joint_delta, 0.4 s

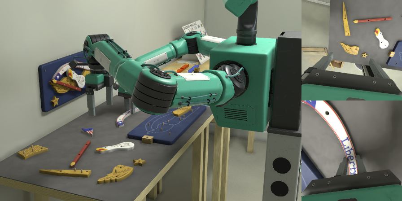R joints 91 36 -106 90 -89 75 -26, 637 -198 13, -1 0 -100, 98 -20 -1, 26. L joints 137 76 -120 118 107 -99 41, 449 410 248, 0 0 -100, 0 -100 0, 110. Torso joints 610. Base. Camera -252 1619 715, 37 -88 -31, -92 -39 0

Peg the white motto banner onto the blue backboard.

R526509514516517528504474 L500501500501500500500500 B500500500
